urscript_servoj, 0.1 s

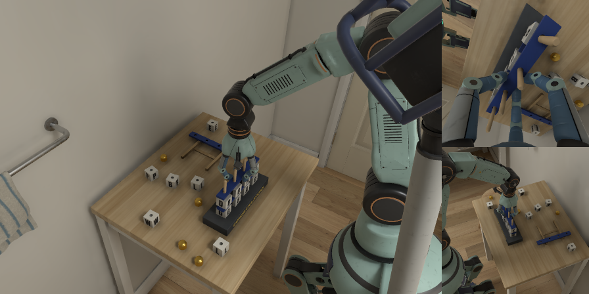R joints -3 1 120 0 50 11, 352 20 124, -3 1 -100, 99 -15 -4, 27, tips 0 -24 147, 17 12 146, -16 12 146. Torso joints 152. Base. Camera 101 727 880, 30 -69 -66, -91 -42 3
servoj([-0.0464, 0.0118, 2.0866, 0.0048, 0.8794, 0.1905])
rq_move(206)
set_thumb([0.000, -0.024, 0.147])
set_index([0.017, 0.012, 0.146])
set_middle([-0.016, 0.012, 0.146])
set_torso([0.152])
set_base([0.000, 0.000, 0.0000])

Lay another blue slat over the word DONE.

servoj([-0.0463, 0.0150, 2.0905, 0.0049, 0.8713, 0.1903])
rq_move(208)
set_index([0.017, 0.013, 0.146])
set_middle([-0.017, 0.013, 0.146])
